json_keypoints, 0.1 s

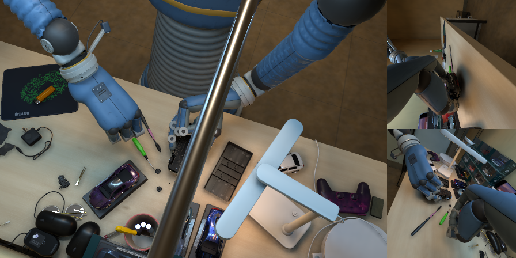R 628 -41 94, 0 1 -100, 47 88 1, 0, tips 30 63 175, 34 86 178, 11 70 109, -18 66 97. L 604 145 32, 85 -4 -53, 0 100 -8, 33, tips 26 -36 198, 26 -117 200, 11 -72 101, -19 -69 90. Camera 1005 231 993, -44 -8 -90, -31 95 6
{"right": {"points": [628.5, -41.7, 213.9, 623.8, -49.8, 93.9, 633.2, -32.1, 94.0], "thumb": [29.7, 63.5, 175.5], "index": [33.9, 85.6, 178.5], "middle": [10.8, 70.4, 109.3], "ring": [-18.4, 66.0, 97.1]}, "left": {"points": [502.5, 149.8, 95.7, 603.8, 171.6, 29.8, 604.1, 118.9, 33.9], "thumb": [25.6, -36.1, 198.1], "index": [26.5, -117.3, 199.5], "middle": [10.8, -72.4, 101.2], "ring": [-18.6, -68.6, 90.0]}}

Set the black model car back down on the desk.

{"right": {"points": [628.5, -41.8, 213.7, 623.8, -49.9, 93.6, 633.1, -32.3, 93.7], "thumb": [30.1, 64.8, 174.9], "index": [34.4, 84.8, 177.8], "middle": [10.7, 70.5, 109.3], "ring": [-18.4, 66.7, 96.6]}, "left": {"points": [502.5, 150.2, 94.2, 603.8, 173.4, 28.2, 604.1, 117.9, 32.5], "thumb": [25.6, -33.6, 198.2], "index": [26.4, -120.6, 199.6], "middle": [10.8, -72.5, 101.2], "ring": [-18.5, -68.3, 90.1]}}
